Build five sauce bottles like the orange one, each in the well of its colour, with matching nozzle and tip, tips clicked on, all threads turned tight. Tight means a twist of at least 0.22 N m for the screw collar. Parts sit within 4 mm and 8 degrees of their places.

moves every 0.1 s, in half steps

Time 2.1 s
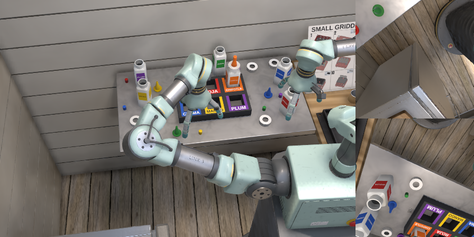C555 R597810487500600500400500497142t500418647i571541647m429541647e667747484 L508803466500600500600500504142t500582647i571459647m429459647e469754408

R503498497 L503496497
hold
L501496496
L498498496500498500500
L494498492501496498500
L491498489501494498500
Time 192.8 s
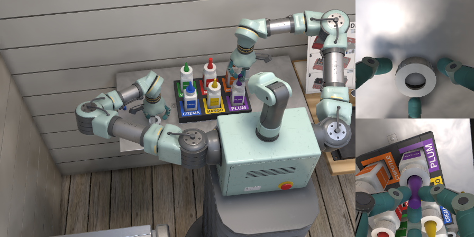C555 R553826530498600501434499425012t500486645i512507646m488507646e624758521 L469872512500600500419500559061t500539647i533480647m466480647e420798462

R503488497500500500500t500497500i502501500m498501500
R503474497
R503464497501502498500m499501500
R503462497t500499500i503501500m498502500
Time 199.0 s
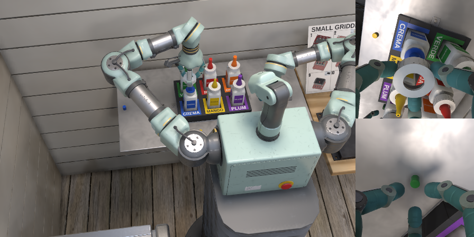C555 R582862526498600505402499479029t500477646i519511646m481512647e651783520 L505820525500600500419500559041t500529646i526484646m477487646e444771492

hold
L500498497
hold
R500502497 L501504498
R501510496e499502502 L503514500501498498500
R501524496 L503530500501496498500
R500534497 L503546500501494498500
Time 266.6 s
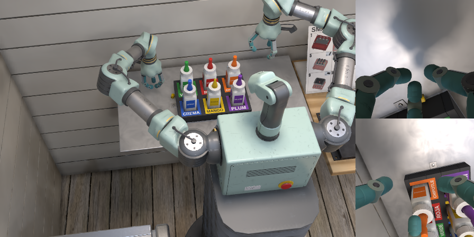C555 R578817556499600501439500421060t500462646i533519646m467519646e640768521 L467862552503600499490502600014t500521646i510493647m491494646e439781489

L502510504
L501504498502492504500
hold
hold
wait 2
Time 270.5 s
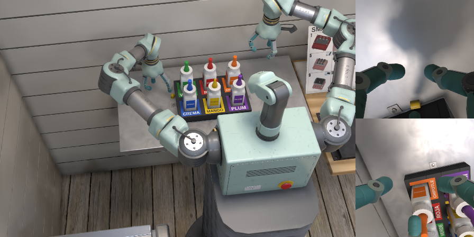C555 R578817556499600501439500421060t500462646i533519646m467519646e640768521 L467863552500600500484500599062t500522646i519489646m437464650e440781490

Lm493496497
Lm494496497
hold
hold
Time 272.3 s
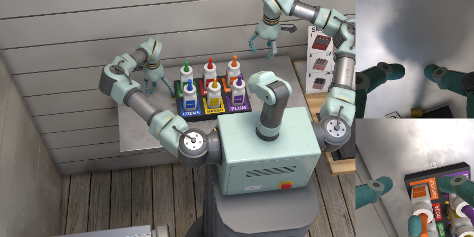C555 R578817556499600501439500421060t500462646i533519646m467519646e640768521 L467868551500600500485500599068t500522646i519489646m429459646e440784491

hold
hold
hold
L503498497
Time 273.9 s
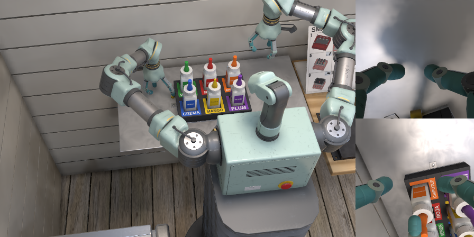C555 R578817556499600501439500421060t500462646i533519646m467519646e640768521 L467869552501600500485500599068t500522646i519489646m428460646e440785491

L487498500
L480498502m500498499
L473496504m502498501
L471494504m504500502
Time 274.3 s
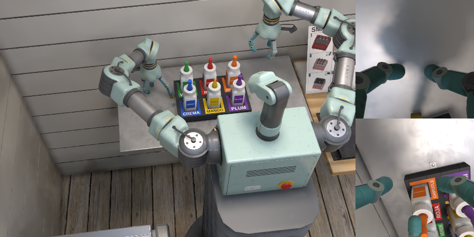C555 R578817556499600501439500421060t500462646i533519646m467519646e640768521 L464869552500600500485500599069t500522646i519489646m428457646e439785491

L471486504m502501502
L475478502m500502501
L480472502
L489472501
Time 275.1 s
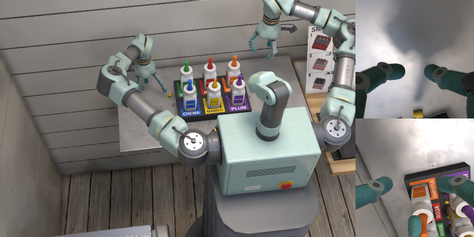C555 R578817556499600501439500421060t500462646i533519646m467519646e640768521 L459864553500600500484500599068t500522646i519489646m429459647e438783489

hold
hold
hold
hold
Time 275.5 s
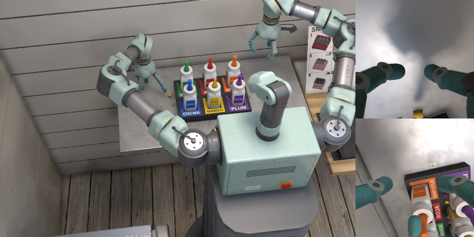C555 R578817556499600501439500421060t500462646i533519646m467519646e640768521 L459864553500600500484500599068t500522646i519489646m429459647e438783489

hold
hold
hold
hold
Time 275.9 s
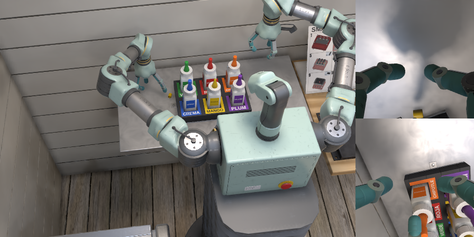C555 R578817556499600501439500421060t500462646i533519646m467519646e640768521 L459864553500600500484500599068t500522646i519489646m429459647e438783489

hold
hold
hold
hold
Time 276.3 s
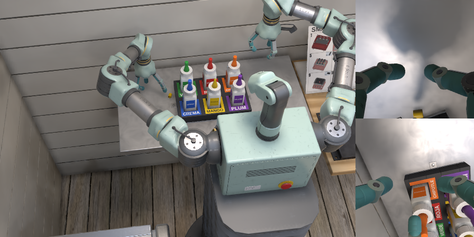C555 R578817556499600501439500421060t500462646i533519646m467519646e640768521 L459864553500600500484500599068t500522646i519489646m429459647e438783489

hold
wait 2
L510498495
L519498493
L533500492
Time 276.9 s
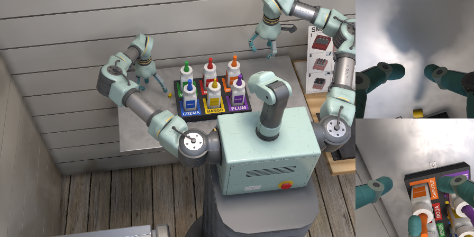C555 R578817556499600501439500421060t500462646i533519646m467519646e640768521 L460865553500600500484500599068t500522646i519489646m429459647e438783489

L540500490
L540506490
L535510490
L524516494
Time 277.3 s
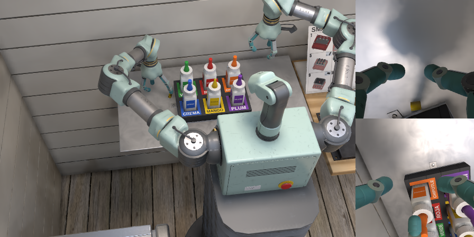C555 R578817556499600501439500421060t500462646i533519646m467519646e640768521 L466866552500600500485500599068t500522646i519489646m429459647e439783490

L514520496
L505518497
L503514497
L503508497
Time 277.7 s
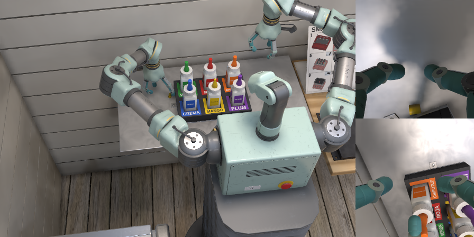C555 R578817556499600501439500421060t500462646i533519646m467519646e640768521 L468869552500600500485500599068t500522646i519489646m429459647e440785491

L503504497
L501500498
Lm499499499
hold
Lm500500499
hold
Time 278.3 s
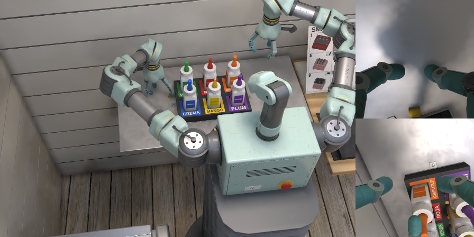C555 R578817556499600501439500421060t500462646i533519646m467519646e640768521 L468870552500600500485500599068t500522646i519489646m429459646e440786491

hold
Lm501501500
Lm505503502
hold
Lm505503502
Lm505503502
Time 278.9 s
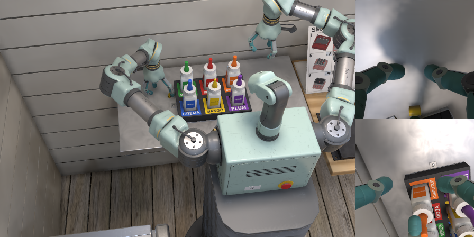C555 R578817556499600501439500421060t500462646i533519646m467519646e640768521 L468870552500600500485500599065t500522646i519489646m433461648e440786491

Lm505503502
Lm505503502
Lm505503501
Lm505503501
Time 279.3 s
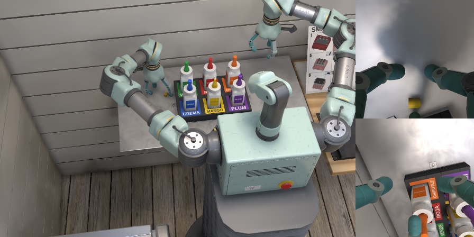C555 R578817556499600501439500421060t500462646i533519646m467519646e640768521 L468870552500600500484500599060t500522646i519489646m439465650e440786491

Lm505503501
Lm505503501
Lm505503501
Lm505503501
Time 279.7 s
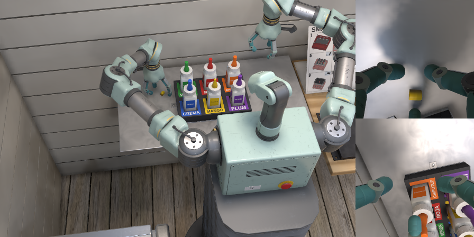C555 R578817556499600501439500421060t500462646i533519646m467519646e640768521 L468870552500600500484500599056t500522646i519489646m445468651e440786491

Lm505503501
Lm505503501
hold
Lm503502500
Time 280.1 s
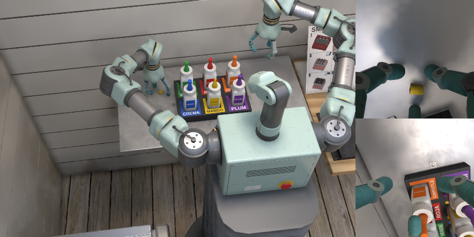C555 R578817556499600501439500421060t500462646i533519646m467519646e640768521 L468870552500600500484500599052t500522646i519489646m450471652e440786491

hold
Lm502501500
Lm502501500
hold
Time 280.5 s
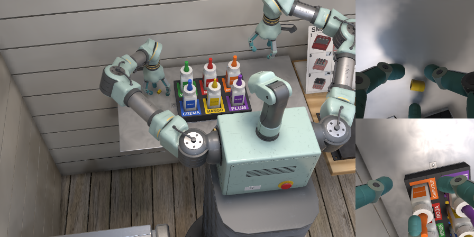C555 R578817556499600501439500421060t500462646i533519646m467519646e640768521 L468870552500600500484500599050t500522646i519489646m452472652e440786491

hold
hold
hold
hold
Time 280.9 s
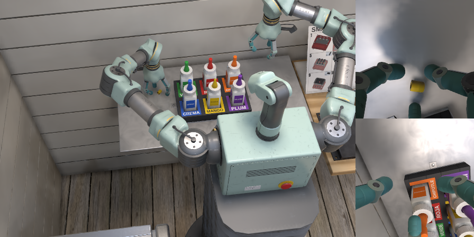C555 R578817556499600501439500421060t500462646i533519646m467519646e640768521 L468870552500600500484500599049t500522646i519489646m453473652e440786491

hold
hold
hold
hold
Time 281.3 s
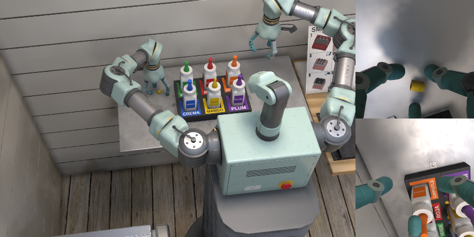C555 R578817556499600501439500421060t500462646i533519646m467519646e640768521 L468870552500600500484500599049t500522646i519489646m453473652e440786491

hold
hold
hold
hold
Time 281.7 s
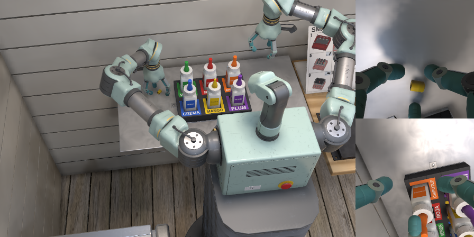C555 R578817556499600501439500421060t500462646i533519646m467519646e640768521 L468870552500600500484500599049t500522646i519489646m453473652e440786491

hold
hold
hold
L503488497m488493495
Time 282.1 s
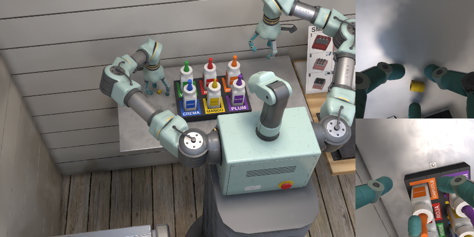C555 R578817556499600501439500421060t500462646i533519646m467519646e640768521 L468870552500600500484500599049t500522646i519489646m453473652e440786491

L503480497m493496495
L503474497m496498495
L503472497500504500500m504502498e508484506
L506476500500512500500m509505499e511486509
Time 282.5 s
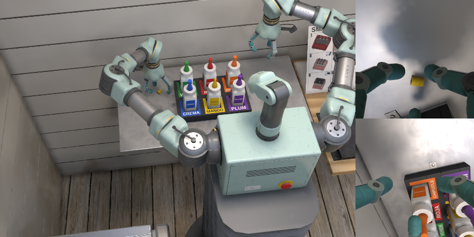C555 R578817556499600501439500421060t500462646i533519646m467519646e640768521 L468867552500600500485500599053t500522646i519489646m448470647e440784491

L510482501500522500500m510506500e514486512
L513490500500532500500m511506500e512494510
L514492502500542500500m511506500
L517496501500548500500m510506500
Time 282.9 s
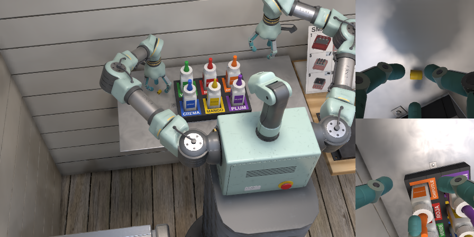C555 R578816556499600501439500421060t500462646i533519646m467519646e640768521 L469865552500600500502500600044t500522646i519489646m460477647e441781492

L519496503500552500500m510506500
L519498503502552501500m510506500
L519496503502548501500m510506500
L517496501500542500500m510506500
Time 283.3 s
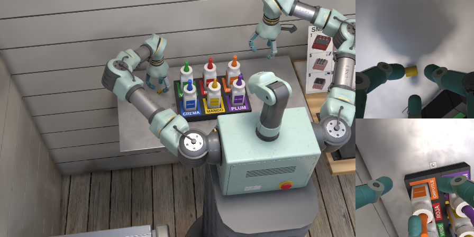C555 R578817556499600501439500421060t500462646i533519646m467519646e640768521 L472865553500600500531500595035t500522646i519489646m472484647e443781493

L514496502500534500500t500499500i499501500m502501500
L508498499500522500500t500495498i493504497m504502498
Lt500501500i499500500m503502500
Lt500502501i501499501
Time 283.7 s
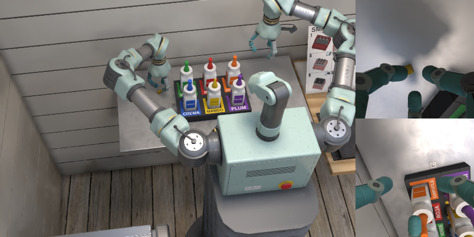C555 R578817556499600501439500421060t500462646i533519646m467519646e640768521 L474865554500600500546500589026t500519645i516491645m477487646e444781494

Lm503501501
Lt500498499i498501499m503501499
L501496498t500500499i501500500m502501500
L501500498t500501500
L501506498500502500500t500501501i502499501
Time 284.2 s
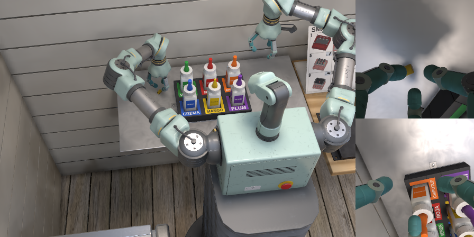C555 R578817556499600501439500421060t500462646i533519646m467519646e640768521 L474865554500600500546500589027t500521646i518490646m481489646e444781494

L503514497
L503522497
L501524498500502500500
L501524498
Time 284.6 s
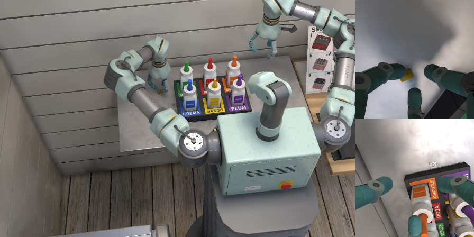C555 R578817556499600501439500421060t500462646i533519646m467519646e640768521 L474869554500600500547500588027t500522647i519489647m481489647e444783495

L501518498
L503510497
L503504497
hold
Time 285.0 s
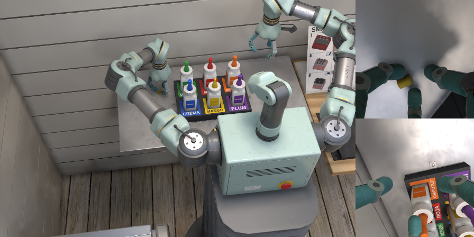C555 R578817556499600501439500421060t500462646i533519646m467519646e640768521 L474872554500600500547500588027t500522647i519489647m481489647e444785495

hold
hold
L500498497
L500498494
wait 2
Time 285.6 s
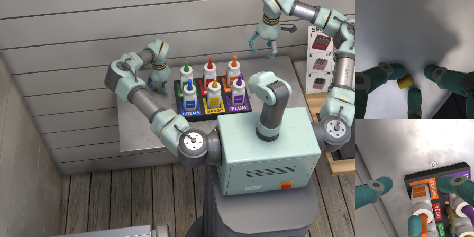C555 R578817556499600501439500421060t500462646i533519646m467519646e640768521 L474872553500600500547500588027t500522647i519489647m481489647e444785495

hold
Li498501500m502501500
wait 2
Li498501500m502501500
Li498501500m502501500
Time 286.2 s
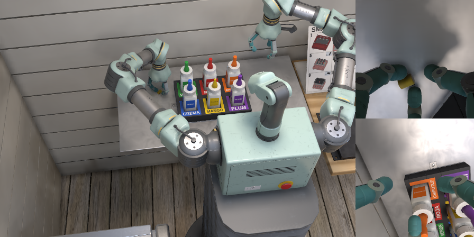C555 R578817556499600501439500421060t500462646i533519646m467519646e640768521 L474872553500600500547500588024t500522647i517490647m483490647e444785495

Li498501500m502501500
Li498501500m502501500
Li498501500m502501500
Li498501500m502501500
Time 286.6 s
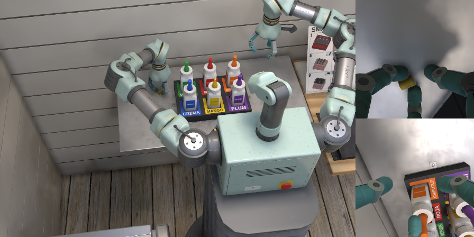C555 R578817556499600501439500421060t500462646i533519646m467519646e640768521 L474872553500600500547500588021t500522647i515492647m485491647e444785495

Li498501500m502501500
Li498501500m502501500
Li498501500m502502500
Li497500500
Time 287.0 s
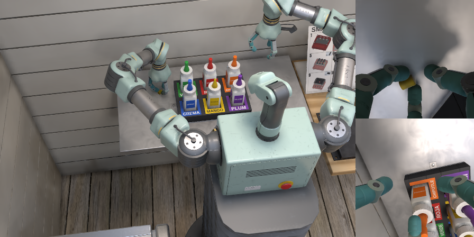C555 R578817556499600501439500421060t500462646i533519646m467519646e640768521 L474872553500600500547500588020t500522647i514492647m486492647e444785495

Lm502501500
L500496497504500498500
L498494496510500495500i497500500m503499500
L498490493519500490500
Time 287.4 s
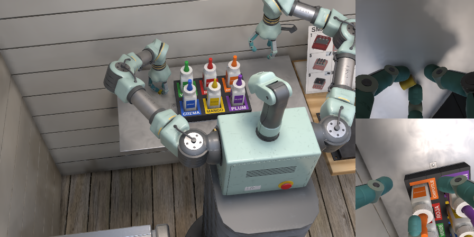C555 R578817556499600501439500421060t500462646i533519646m467519646e640768521 L474872553501600502547498588019t500522647i513492648m486493648e443785494

L496488492529500485500
L495488488537500481500
L495488485542500478500
L495490485545500475500
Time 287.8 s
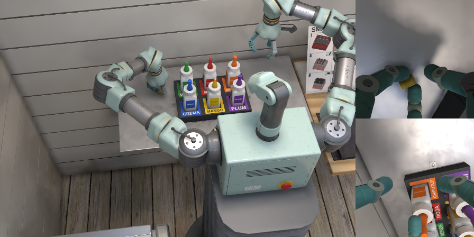C555 R578817556499600501439500421060t500462646i533519646m467519646e640768521 L473870552511597520546477586020t500522647i513492649m486492648e433787483

L495490485546500474500
L495494485548500475500
L495496485548500475500
L496498483548500475500
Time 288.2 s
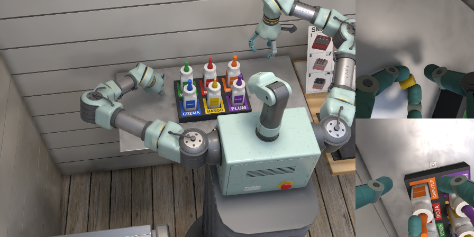C555 R578816556499600501439500421060t500462646i533519646m467519646e640768521 L472869551524585546541448575020t500522647i513492649m486492648e423794468

L496498483549500473500
L496500483549500473500
L497502485546500474500
L499502486544500477500
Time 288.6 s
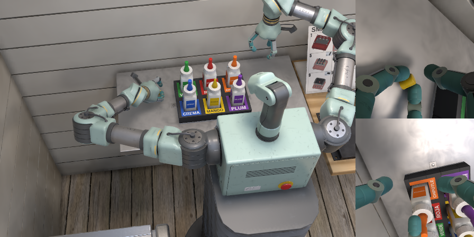C555 R578816556499600501439500421060t500462646i533519646m467519646e640768521 L471869550536565567530424557020t500522647i513492649m486492648e418802454

L499502486538502480500
L498502487533502483500
L499502489524500487500
L499500492519500490500
